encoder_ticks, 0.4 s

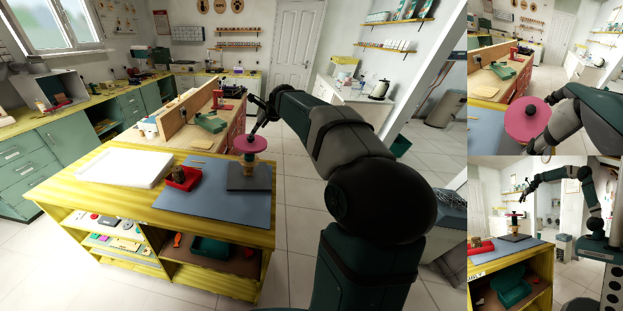R joints -4 11 84 40 42, 668 72 1211, 22 41 -88, 88 -48 0, 96, tips 15 -10 124, 21 100 126, 4 104 125. Torso joints 569. Base. Head 0 36. Camera 28 173 1537, 81 0 -59, -1 -100 0
2008,2170,3004,2505,2522,96,15,-10,124,21,100,126,4,104,125,569,0,0,2048,2045,2456

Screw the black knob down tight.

done
